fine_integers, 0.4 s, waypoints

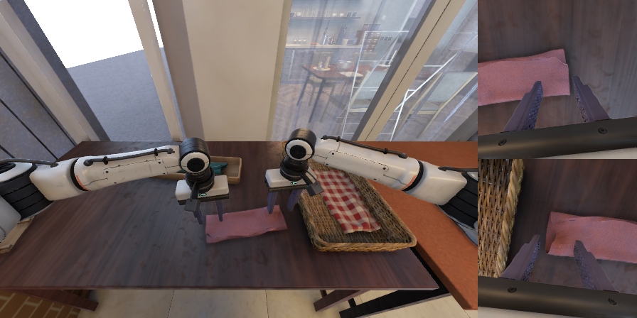R 460 -140 61, -1 2 -100, -15 99 2, 59. L 425 90 59, 0 -2 -100, -15 99 -2, 53. Base. Head 0 40. Camera 155 0 533, 77 0 -64, 0 -100 0
46033,-14000,6108,2322,-31286,-326,5929,42514,8962,5920,-2371,31314,-327,5263,0,0,0,-17,6985

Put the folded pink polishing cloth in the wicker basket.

45601,-14008,1785,2236,-31295,-399,5929,42191,9397,1569,-2234,31336,-319,5263,-2,-6,-1,-17,6964
